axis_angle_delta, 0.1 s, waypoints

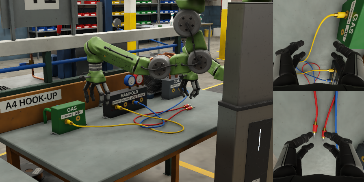R 434 -103 83, -1 -1 -100, 95 31 -1, 29, tips 18 -23 147, 18 22 147, -18 22 147, -18 -23 147. L 345 507 156, 0 -1 -100, 96 27 0, 79, tips 18 48 147, 18 -47 147, -18 -48 147, -18 48 147. Base. Camera -1124 1128 609, 84 -48 -25, -49 -87 0

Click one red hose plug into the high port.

right position: -1.6 1.0 -1.2; rotation: 0.07 0.00 -1.00 9.5; gripper: 2.9; thumb: 0.0 0.0 0.0; index: 0.0 0.0 0.0; middle: 0.0 0.1 0.0; ring: 0.0 0.0 0.0
left position: 0.0 0.1 0.0; rotation: 0.27 0.48 -0.84 0.2; gripper: 7.9; thumb: 0.0 0.0 0.0; index: 0.0 0.0 0.0; middle: 0.0 0.0 0.0; ring: 0.0 0.0 0.0
base: 0.0 0.1 0.0
